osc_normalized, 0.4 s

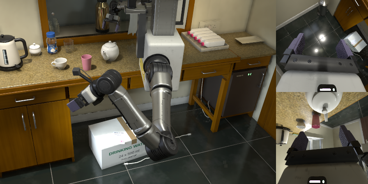R 242 -743 237, 27 47 -84, -91 40 -6, 94. L 396 455 427, 68 -31 -67, -46 -89 -5, 94. Base. Camera 303 1462 1130, -11 -83 -55, -99 10 5

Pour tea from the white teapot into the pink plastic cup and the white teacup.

[-0.182, -0.345, -0.388, 0.026, 0.066, 0.010, -1.00, 0.000, 0.000, 0.000, 0.000, 0.000, 0.000, -1.00, 0.000, 0.000, 0.000]
